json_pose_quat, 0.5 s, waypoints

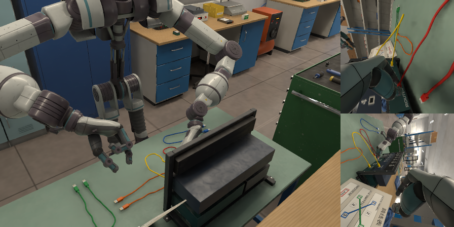R 671 -401 1126, 76 4 -65, -1 100 5, 13, tips 21 34 153, 23 82 155, 9 54 92. L 628 -2 840, 78 -2 -62, -1 100 -4, 1, tips 22 -42 154, 24 -71 156, 9 -56 79. Base. Camera 1205 -675 1710, -63 54 -57, 63 78 4
{"right": {"position": [0.671, -0.401, 1.126], "rotation": [0.421, 0.007, 0.907, 0.024], "gripper": 0.013, "thumb": [0.021, 0.034, 0.153], "index": [0.023, 0.082, 0.155], "middle": [0.009, 0.054, 0.092]}, "left": {"position": [0.628, -0.002, 0.840], "rotation": [0.434, -0.012, 0.901, -0.017], "gripper": 0.001, "thumb": [0.022, -0.042, 0.154], "index": [0.024, -0.071, 0.156], "middle": [0.009, -0.056, 0.079]}, "base": [0.000, 0.000, 0.000]}

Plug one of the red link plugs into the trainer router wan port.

{"left": {"position": [0.631, -0.001, 0.842], "gripper": 0.000, "thumb": [0.024, -0.050, 0.152], "index": [0.025, -0.063, 0.154]}}
